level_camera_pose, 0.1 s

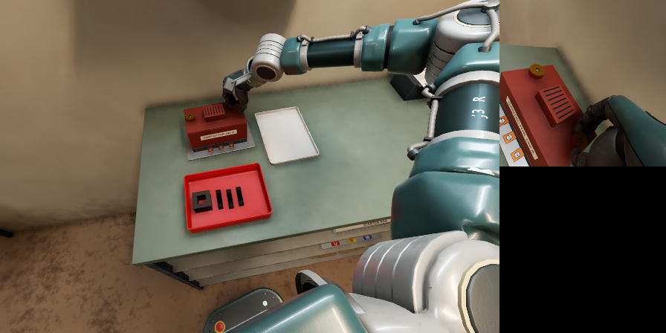R -38 485 519, 0 100 -1, -68 0 74, 20, tips 15 30 124, 24 64 125, 6 65 125, -10 40 62, -21 39 56. Base. Head -24 57. Camera 605, 0 84 54, 100 0 0
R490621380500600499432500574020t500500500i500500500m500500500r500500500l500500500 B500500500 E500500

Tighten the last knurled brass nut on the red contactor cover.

R490621380501600499458501591005t500510498i499496499m500494498r500500497l501501498
